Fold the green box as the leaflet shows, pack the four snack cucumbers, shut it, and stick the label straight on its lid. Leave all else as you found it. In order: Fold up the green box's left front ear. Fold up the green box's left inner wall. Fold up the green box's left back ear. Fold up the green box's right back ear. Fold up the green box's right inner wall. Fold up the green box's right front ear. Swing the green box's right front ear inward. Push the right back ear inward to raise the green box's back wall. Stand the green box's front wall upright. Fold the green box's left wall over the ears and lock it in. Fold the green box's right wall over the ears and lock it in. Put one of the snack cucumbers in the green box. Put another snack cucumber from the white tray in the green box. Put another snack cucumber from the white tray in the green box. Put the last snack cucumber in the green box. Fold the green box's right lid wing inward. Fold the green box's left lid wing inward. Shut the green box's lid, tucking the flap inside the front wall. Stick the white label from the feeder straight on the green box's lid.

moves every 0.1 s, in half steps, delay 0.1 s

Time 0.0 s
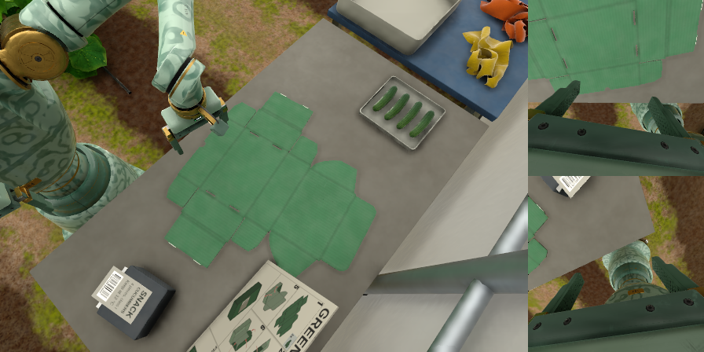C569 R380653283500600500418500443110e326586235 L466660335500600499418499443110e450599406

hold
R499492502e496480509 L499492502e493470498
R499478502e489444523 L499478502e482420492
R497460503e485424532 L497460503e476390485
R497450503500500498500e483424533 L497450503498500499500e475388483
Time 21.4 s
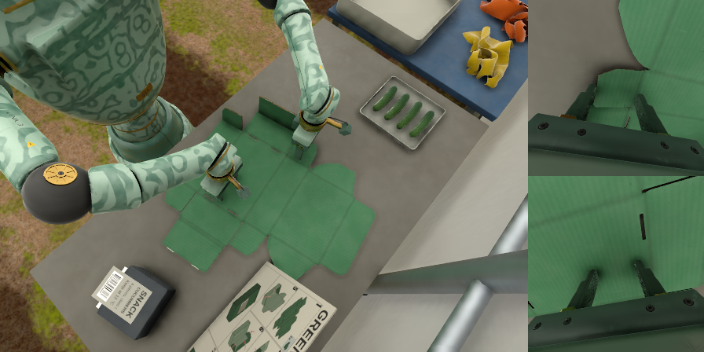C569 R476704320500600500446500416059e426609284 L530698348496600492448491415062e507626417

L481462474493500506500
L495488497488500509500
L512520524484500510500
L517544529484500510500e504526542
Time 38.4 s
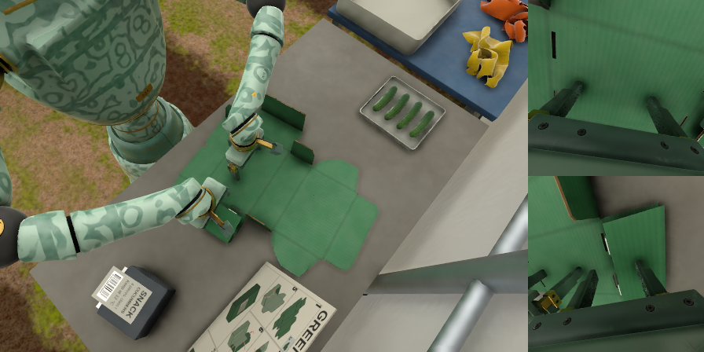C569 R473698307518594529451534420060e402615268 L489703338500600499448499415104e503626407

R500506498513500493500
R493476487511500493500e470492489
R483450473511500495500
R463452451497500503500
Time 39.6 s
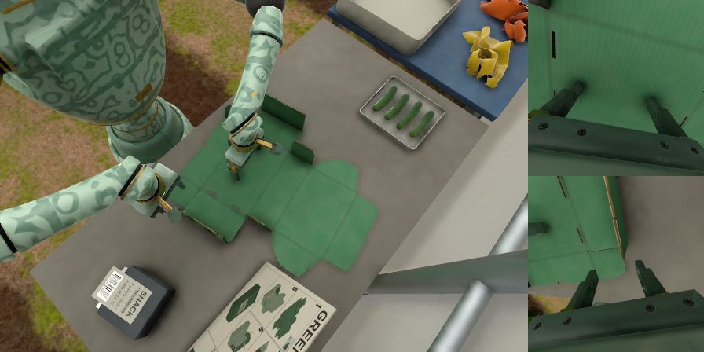C569 R444690310507599512448514416060e386605262 L489703338500600499448499415104e503626407

hold
hold
hold
R503530503502500501500
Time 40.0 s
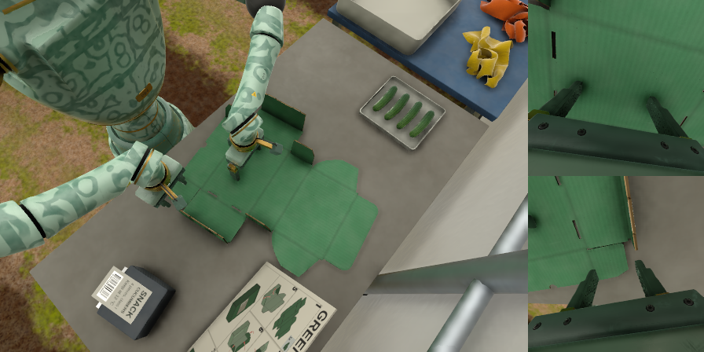C569 R444693312504600506448507415060e395604264 L489703338500600499448499415104e503626407

R503556505
R503556503
R503542503
R506522509
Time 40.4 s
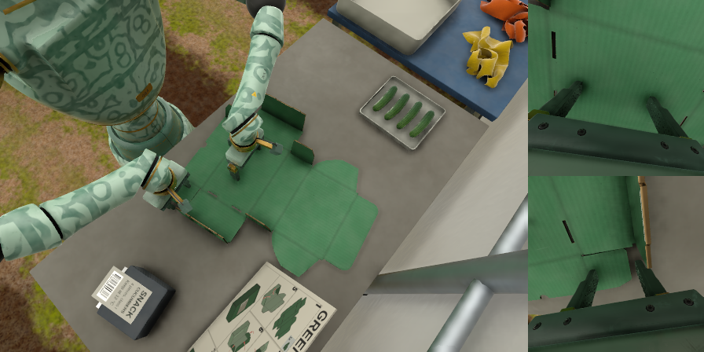C569 R444704314503600507448508415060e398612266 L489703338500600499448499415104e503626407

R510506514
R510506516
R509504512
R506494509
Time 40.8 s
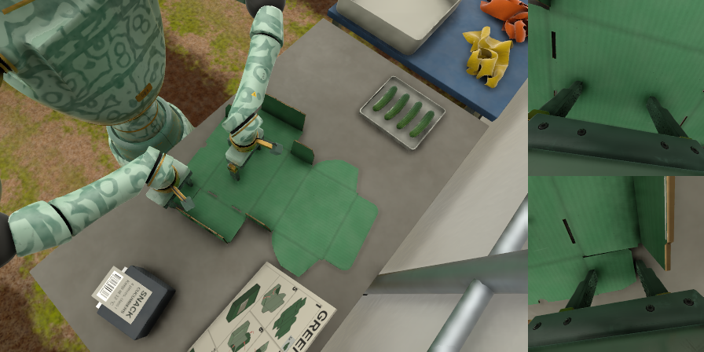C569 R445704315502600506447506415062e400612267 L489703338500600499448499415104e503626407

R505480505
R509466510505500497500
R512456516507500496500
R516454523507500496500
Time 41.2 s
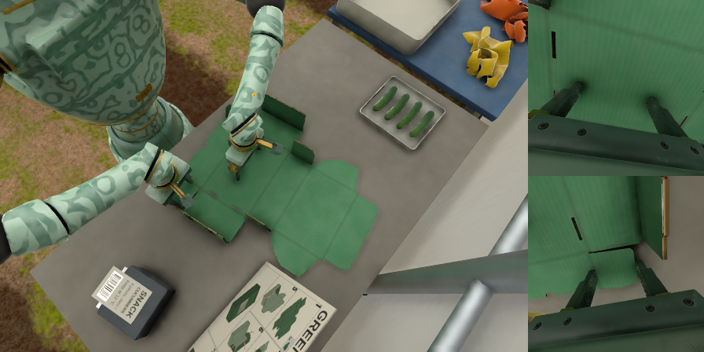C569 R446698317503600508447508415062e400608266 L489703338500600499447499415103e503626407

R518460522507500496500
R502486500511498493500
R486518475514498490500
R482542469516500488500
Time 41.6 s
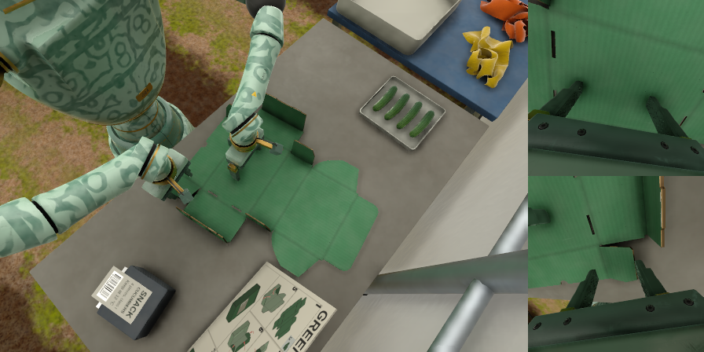C569 R446695316507599514448516416060e394608264 L489703338500600499447499415103e503626406

R489550480514500490500
R503534503509500494500
R515508521505500497500
R516482523511500493500
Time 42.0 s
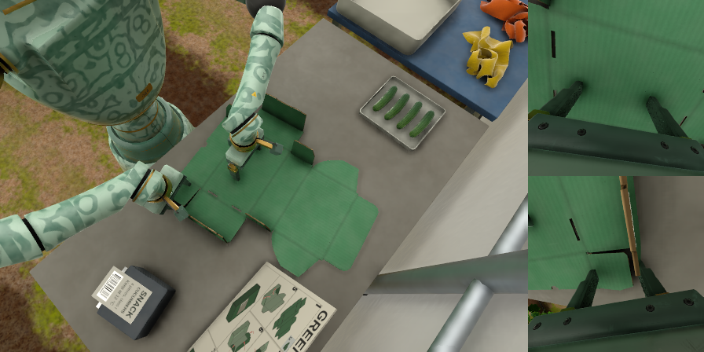C569 R446702316512597522449525418060e390614263 L489703338500600499447499415103e503626407

R510462514519500487500
R515452521527500483500
R522454530527500483500
R531462544519500487500e504494499
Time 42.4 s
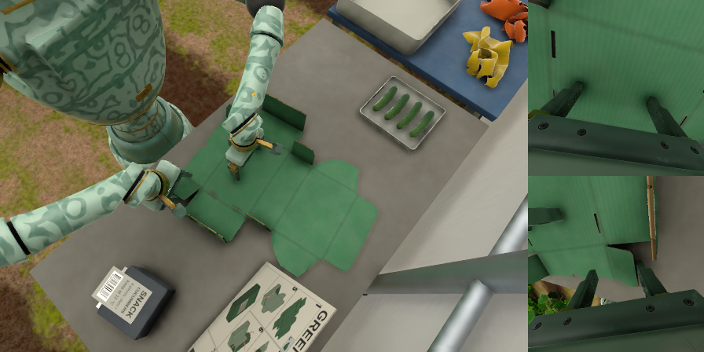C569 R449693321521590538452543423060e382613262 L489703338500600499447499415103e503626407

R539476556512500491500
R542500562507500496500
R540522562
R535540551
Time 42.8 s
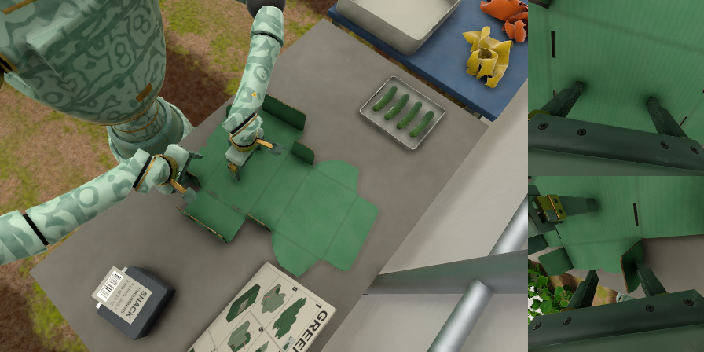C569 R456691332525587543454549426060e390614263 L489703338500600499447499415103e503626407

R526546537
R513534518
R502510501500500500500
R500498498 L501514498
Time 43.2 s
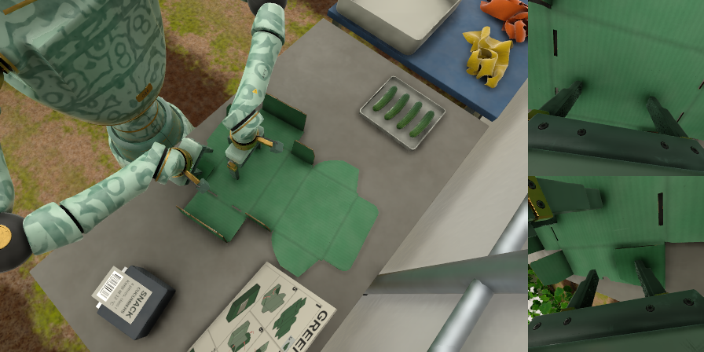C569 R460698339525587543454549426060e400620268 L490703339499600498447498415104e504626407

hold
L500500498
hold
hold
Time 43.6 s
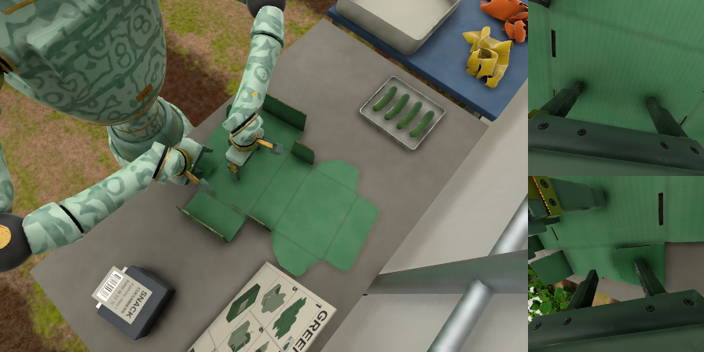C569 R460698339524587543454549426060e400620268 L489703338499600499447499415104e503626407

hold
hold
hold
R500504502 L500504500
R500502498498502499500 L500508500
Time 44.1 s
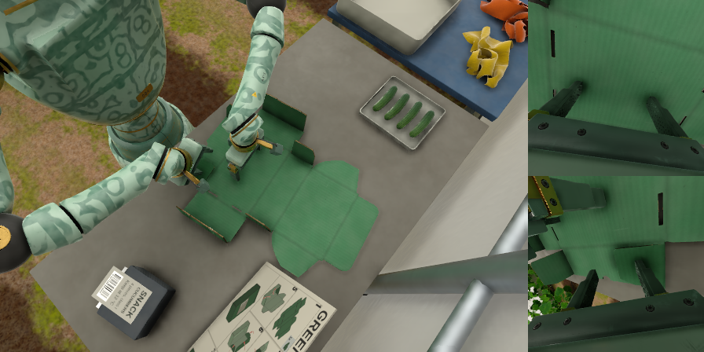C569 R460698339524587543454549426060e400620268 L489703338500600499447499415104e503626406

R489474482493502504500 L500512500
R474444461484502510500 L500514500
R462446446477500516500 L500516502
R458462440472500519500
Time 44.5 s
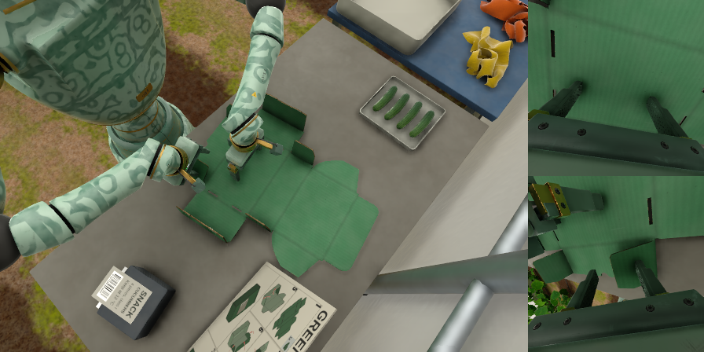C569 R458692335523590537452543424060e398614266 L489703338500600499447499415104e503626406

R465466451468500522500
R476464469466500523500
R490468484466500523500
R499476494468500522500
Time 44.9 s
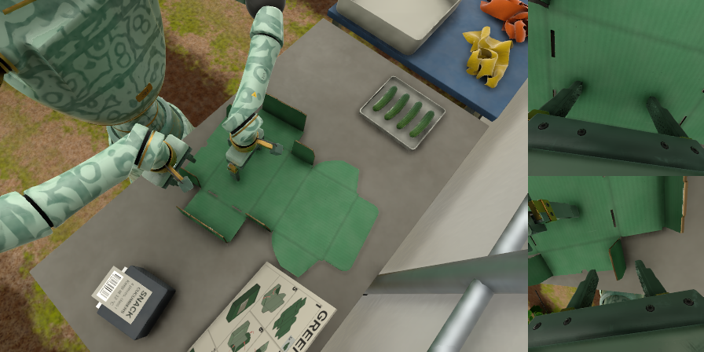C569 R450684324509598515447518417060e400601266 L489703338500600499447499415104e503626406

R501488498481498515500
R500496500
hold
hold
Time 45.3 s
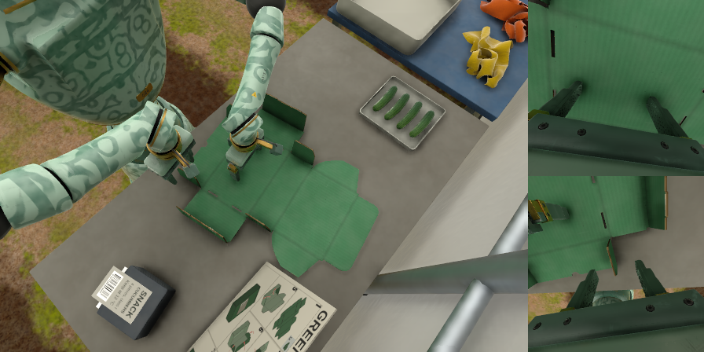C569 R450681324499600500447500415060e410594272 L489703338500600499447499415104e503626406

R502500500500462500532
R501500498500424500500
R500502498500410500500
R500502500502408500500
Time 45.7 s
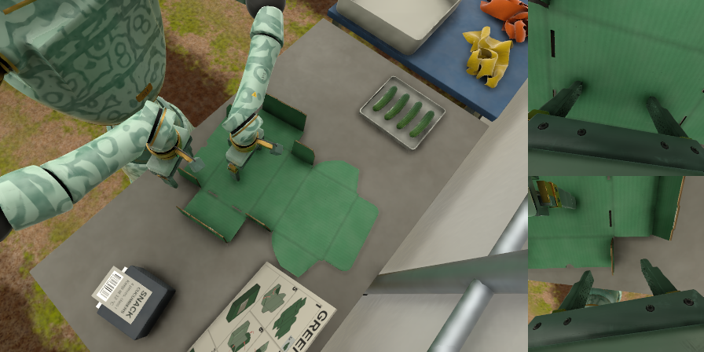C569 R450681323499600500481500402092e409596271 L489703338500600499447499415104e503626406

R502500500502408500500
R502500500500408500500
R500500500500408500500
R500504500500414502500
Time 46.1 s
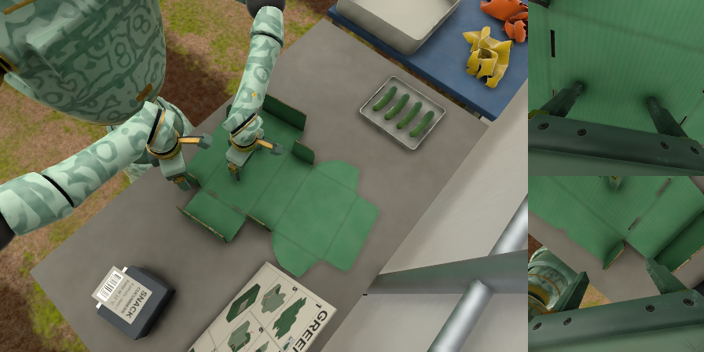C569 R450681324499600500549501413092e407600270 L489703338500600499447499415104e503626406

R500520500500436500500
R500538502500462500500
R500544502500476500500
R500546502500482500500
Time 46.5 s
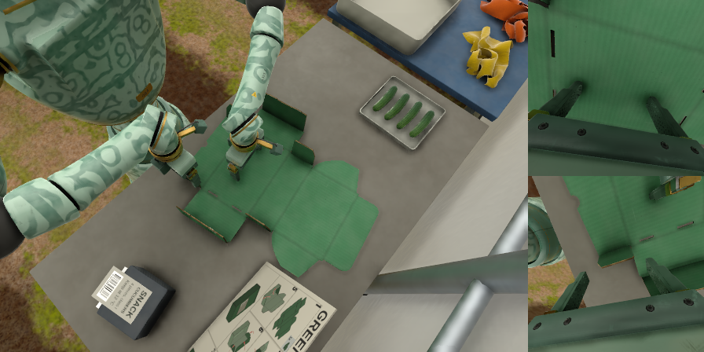C569 R450685324499600500580501439092e408605270 L489703338500600499447499415104e503626406

R500548500
R502546500500498500500
R511530493
R518512487
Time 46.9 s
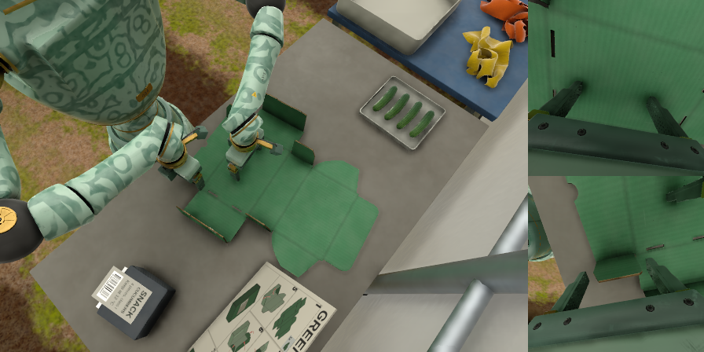C569 R450696324498600500584502446092e409613271 L489703338500600499447499415104e503626406

R516502490
R509498496
R513484493499500496500
R519470487497500495500
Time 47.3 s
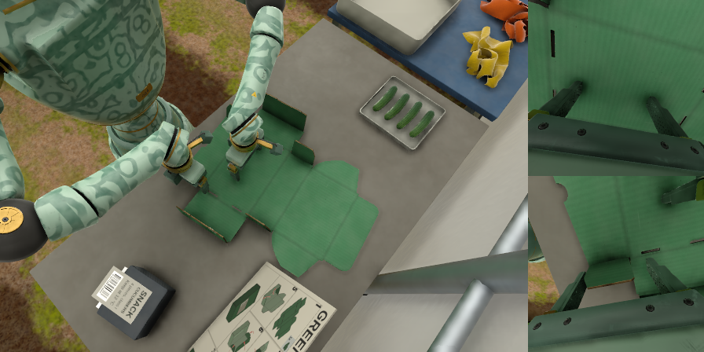C569 R452696323498600501584502446093e409613271 L489703338500600499447499415104e503627406

R530458478497500495500
R542454471496500493500
R553460464
R560472460497502497500 L499516502
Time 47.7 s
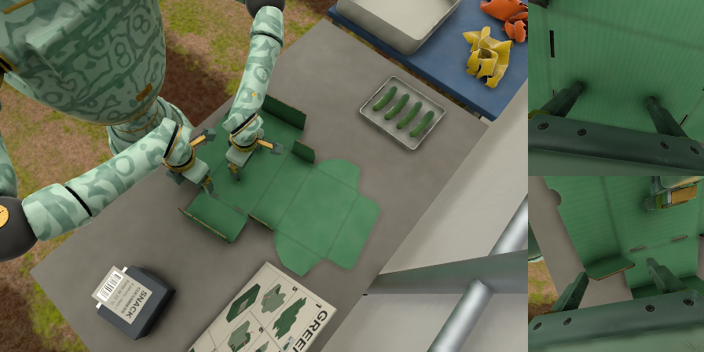C569 R459687319502600499585498447094e409607271 L490703338500600499448499415104e503626406

R560486460
R558502459
R549514463
R536520471
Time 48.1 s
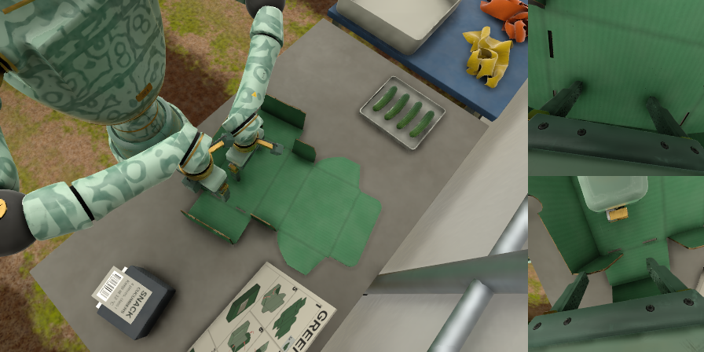C569 R471683311502600499584498446093e413606273 L490703338500600499448499415104e503626406

R520500481
R511478487
R535468475497500497500
R562474460500500500500
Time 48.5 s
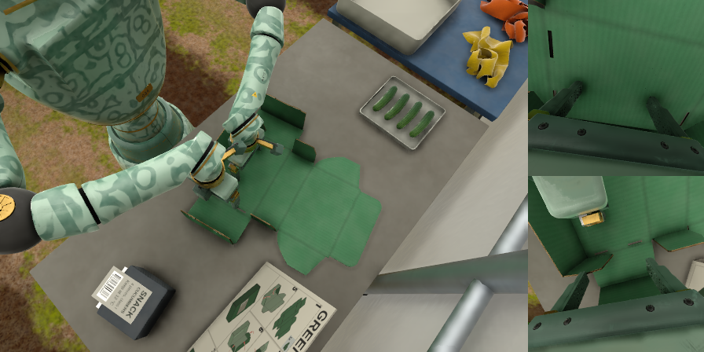C569 R475682308502600499584498446092e413606273 L490703338500600499448499415104e503626406

R578492450503500503500
R582510447503500505500
R569534452
R554556462
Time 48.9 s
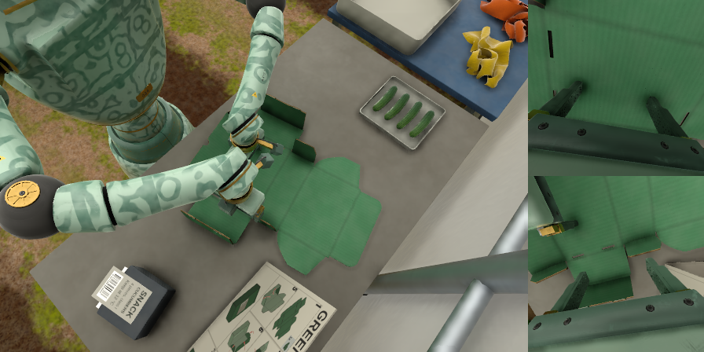C569 R490680298499600500584501446092e422608280 L490703338500600499448499415104e503626406

R532574478
R513578493e517542527
R502550500
hold
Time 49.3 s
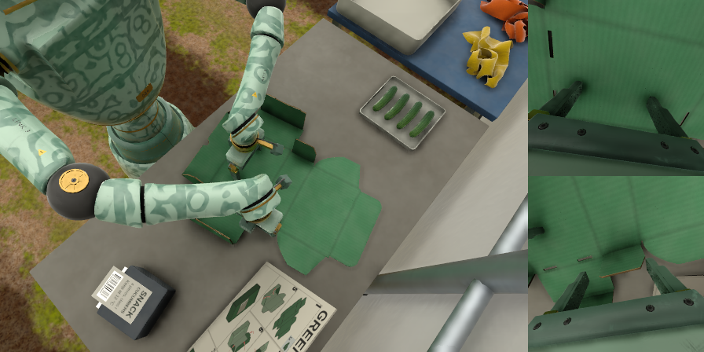C569 R498696294499600501584501446092e429619289 L490703338500600499448499415104e503626406

R500502500
R500500500500500500500
R502500500
R509500496 L499518502
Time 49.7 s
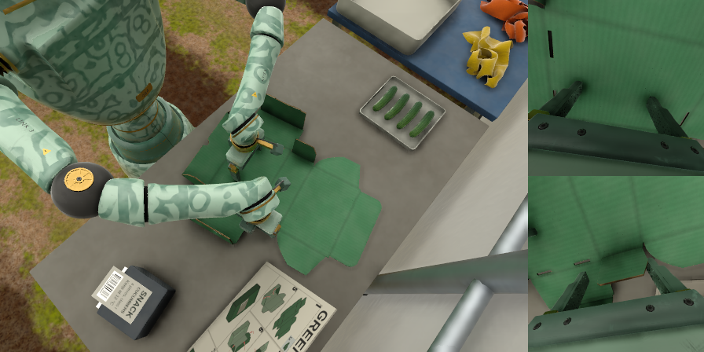C569 R498696294499600500584501446092e429619289 L490703338500600499448499415104e503626406

R516502496500498500500
R515502502500494500500 L499520502
R513502509500492500500
R501502512500494500500
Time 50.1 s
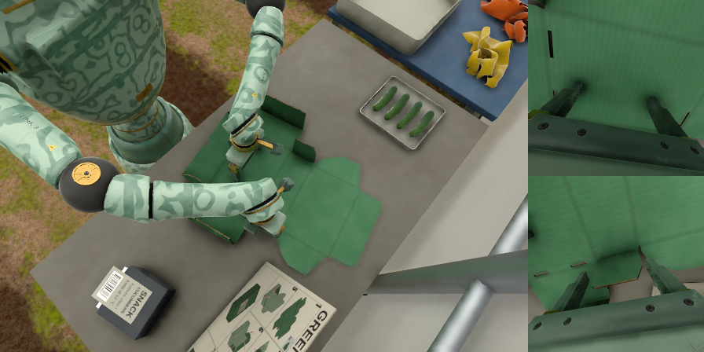C569 R501696294499600500586501449092e432620293 L490703338500600499448499415104e503626406

R490504511
R489504505
R494500501
R491488506500500502500
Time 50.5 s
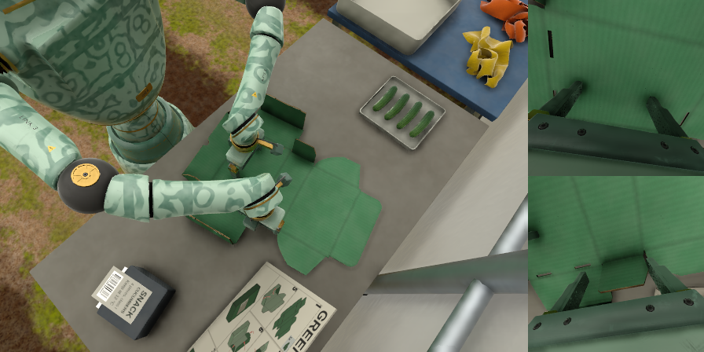C569 R499697296499600500587500450093e430620290 L490703338500600499448499415104e503626406

R484474510503500503500
R475464514503500505500
R464460521504500507500
R453464528504500507500
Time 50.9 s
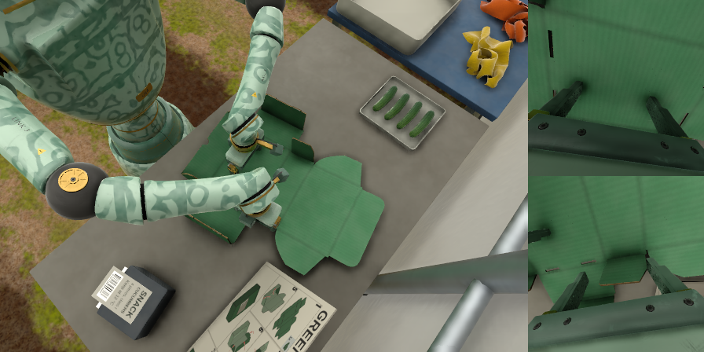C569 R496691297498600501587502450094e428616287 L489703338499600499447499415104e503626406

R445474534
R444488539503508505500
R450500539503518505500e481480482
R460512537504526507500
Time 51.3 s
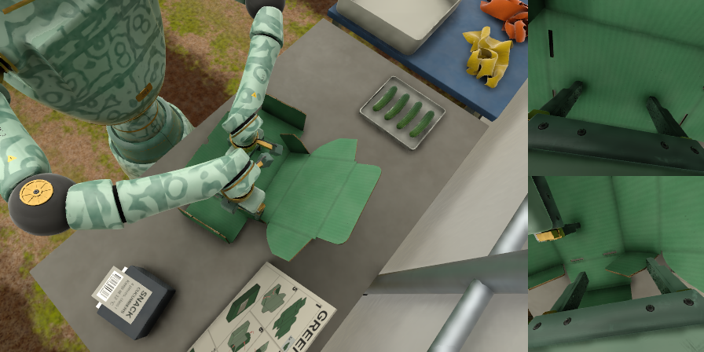C569 R486684303498600501585503448094e421610280 L489703338499600499447499415104e503627406

R469520532504532507500
R478526528502536508500
R485530522502534508500
R491528513504520507500
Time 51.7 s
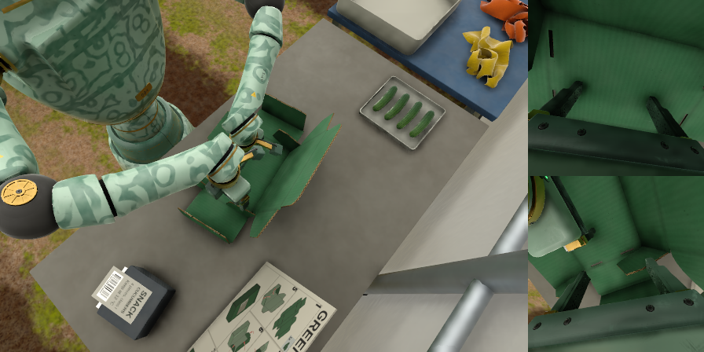C569 R480684311498600500569502428091e420606279 L489703338500600499447499415104e502627406

R495526503506508507500
hold
hold
R494522499
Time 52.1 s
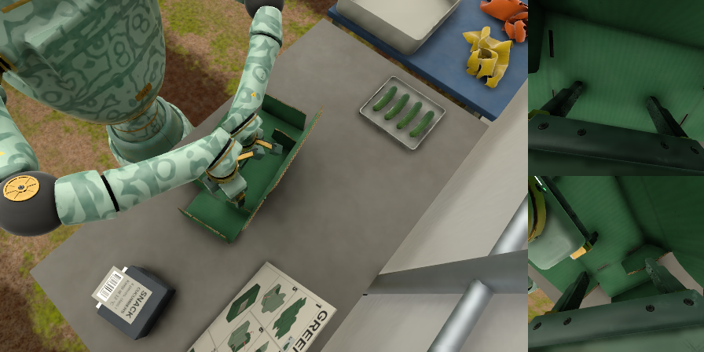C569 R479685312497600500565502424091e421606279 L489703338500600499447499415104e502627406

R488524503
R486522503
R488522503
R492520502
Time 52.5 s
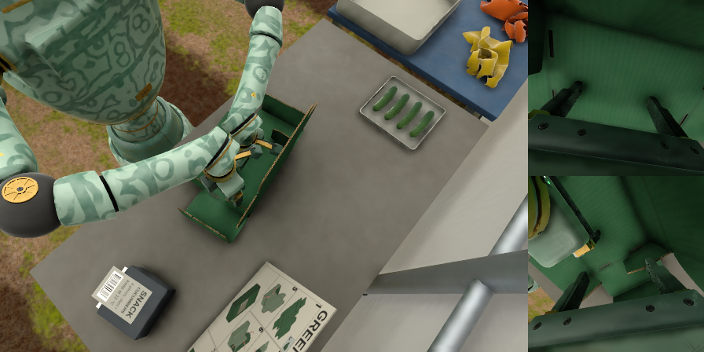C569 R477685313497600500565502424091e420606278 L489703338500600499447499415104e502627406

hold
hold
hold
L509490512500504500466
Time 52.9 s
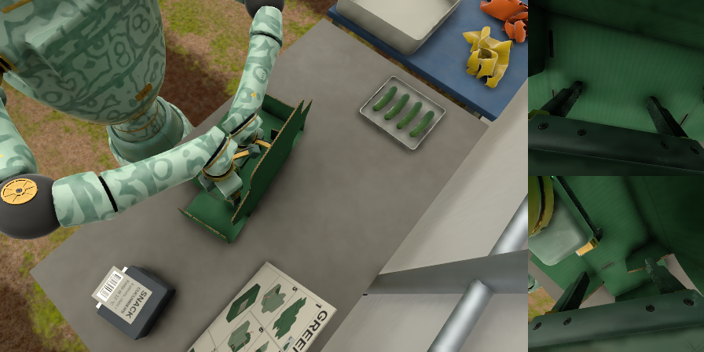C569 R477686314497600501565503424091e420606278 L489703338500600499447499415104e502627406

L514462523500510500500
L513436519500518500500
L508432517500526502500
L505434521500530502500
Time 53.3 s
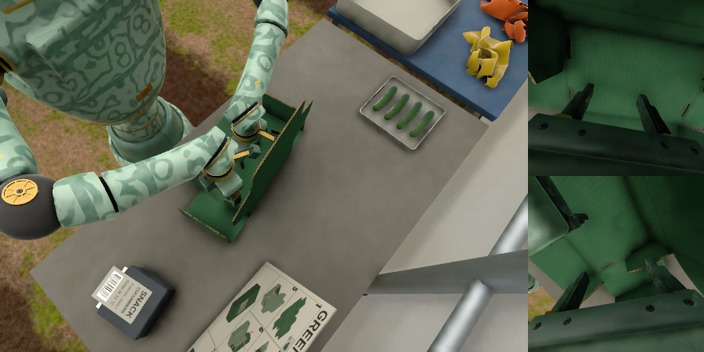C569 R477686314497600501564503424091e420606278 L491694342500600499438499421070e507620412

L503434530502532500500
L500434541502532500500
L497440546500536502500
L499464529500562502500
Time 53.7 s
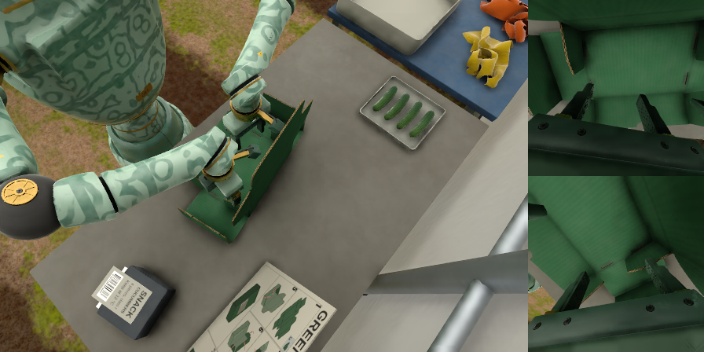C569 R477686314497600501565503424091e420606278 L491681349500600499423499436070e510613418

L500490508502590500500
L500502500502602500500
L500502502502600500500
L495502520501574496500
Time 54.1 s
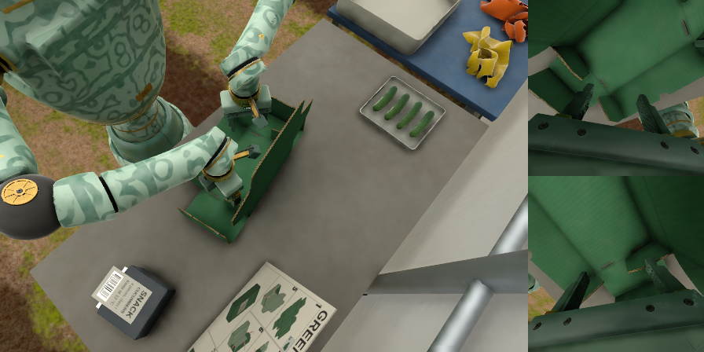C569 R477686314497600501565503424091e420606278 L491676353499600498400499501070e511614423

L487502540498548492500
L485502547496534491500
L485504547498530490500
L486508545498528492500e504516540
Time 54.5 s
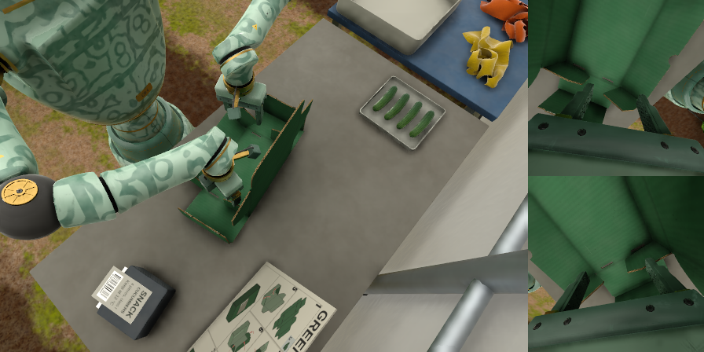C569 R477686314497600501564503424091e420606278 L488676362505600496407506537070e513616432

L489516540499526494500
L494538526499516496500
L498556515
L499540504
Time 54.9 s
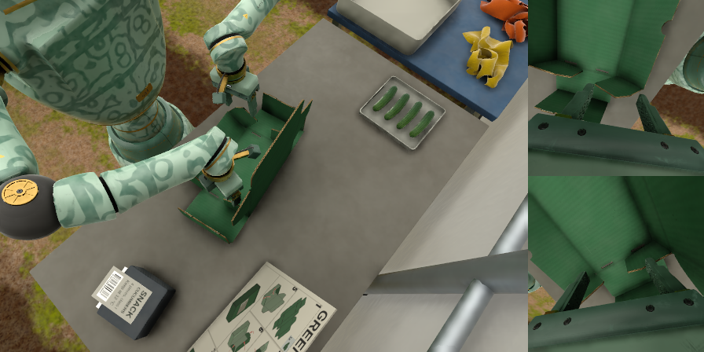C569 R477686314497600501564503424091e420606278 L486682369508599493415511551070e512622438

L502514500
hold
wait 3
L504502499
hold
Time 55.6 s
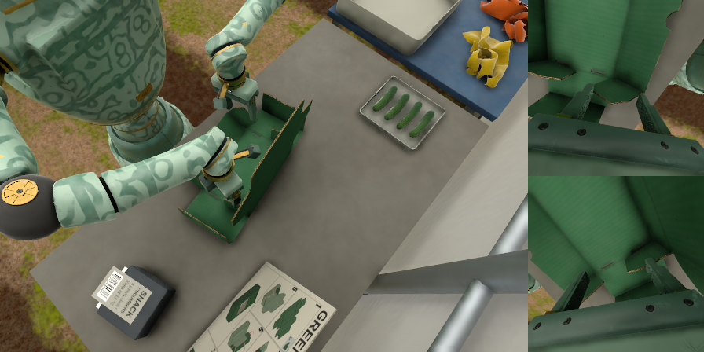C569 R477686314497600501564503424091e420606278 L486685370508599493414511551070e512623438

hold
L501500498
hold
L503500497
L512496491
L521492485
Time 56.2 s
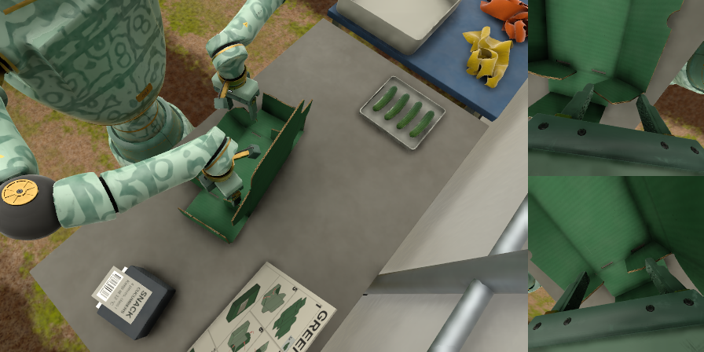C569 R477686314497600501564503424091e420606278 L486685369508599493414511551070e512623438

L528490481500500502500
L535492477503500503500
L537496476
R500514498 L537498476503500503500
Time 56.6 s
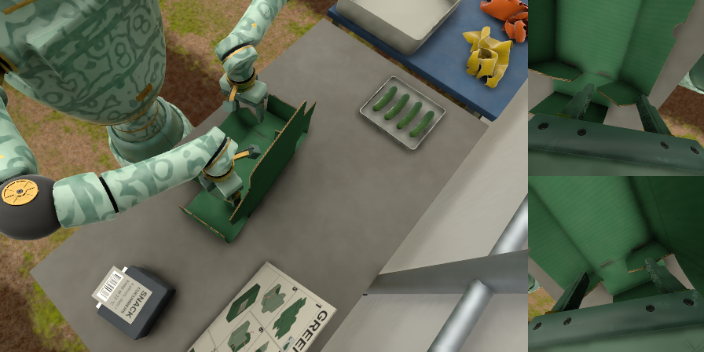C569 R477686314496600501564503424091e420606278 L492683366507600494414509551070e512622437

L537502476503500505500
L535506477503500505500
L532512478504500507500
L528516481504500507500
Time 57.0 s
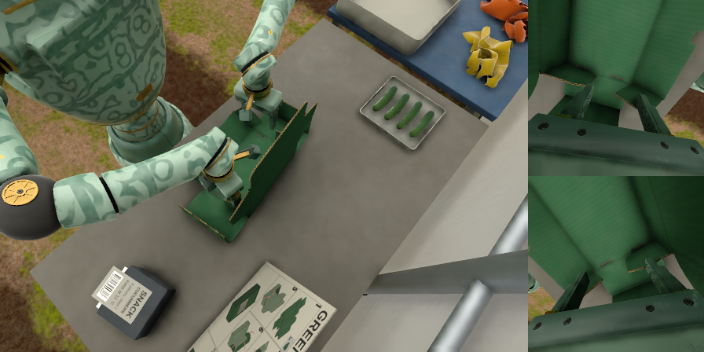C569 R477686314496600501564503424091e420606278 L501684360503600497414504551070e512622432

L521518486503500505500
L514518490503500505500
L507512494
L501510498
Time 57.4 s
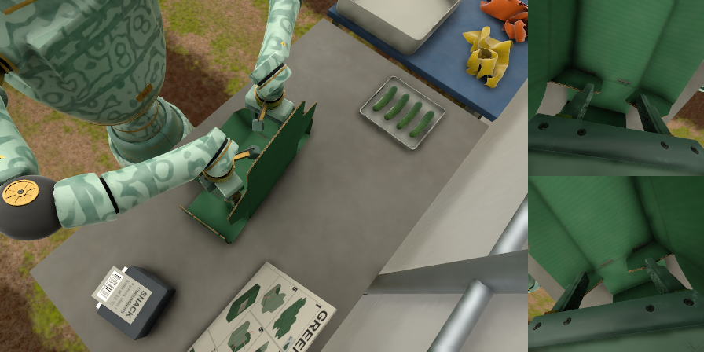C569 R477686313496600501564503424091e420606278 L505686358498600500414499551069e511624430

hold
hold
R498512500508498508500 L495480497499488502500
R498512500511498512500 L488454495498476500500
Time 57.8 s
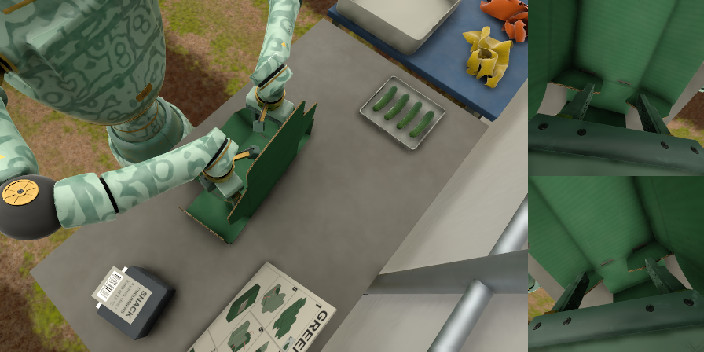C569 R477686313496600501564504424091e420606278 L504686358498600499413499550070e511623430

R498514500510498508500 L478448495496470499500
L470462497496466499500
L465476498496464501500
L459486500494466501500
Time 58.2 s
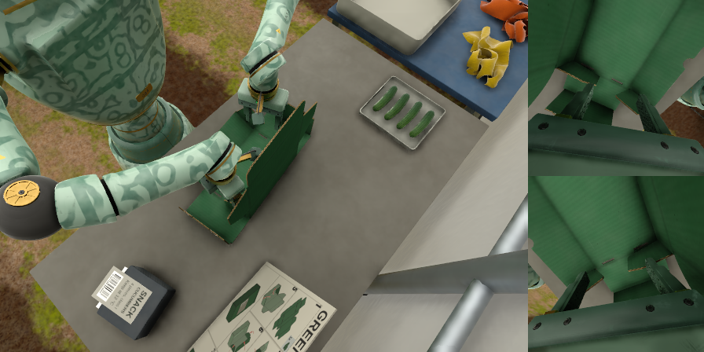C569 R477686313493600504565508424091e420607278 L499677357500600496404501528070e512616430

L455494501494466499500
L451502502496464499500
L449504502496464499500
L449504502494464499500
